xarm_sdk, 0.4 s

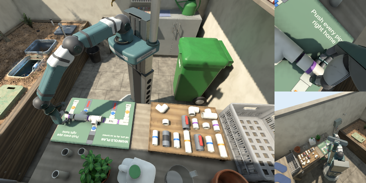R 655 49 929, -45 -40 -80, 59 54 -60, 27, tips 15 24 124, 25 66 126, 6 66 125. Base. Camera 537 697 1732, -39 -47 -79, -75 67 -2
arm.set_servo_cartesian([655.1, 48.7, 929.4, -143.0, 0.0, 132.3])
arm.set_gripper_position(237)
arm.move_thumb(15.4, 24.1, 124.1)
arm.move_index(24.6, 65.9, 125.6)
arm.move_middle(6.1, 66.0, 125.4)
base.move(0.0, 0.0, 0.0)

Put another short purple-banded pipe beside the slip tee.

arm.set_servo_cartesian([647.5, 55.7, 924.3, -143.0, 0.0, 131.8])
arm.set_gripper_position(106)
arm.move_thumb(18.1, 55.5, 113.2)
arm.move_index(21.9, 49.2, 120.3)
arm.move_middle(5.4, 50.3, 119.1)
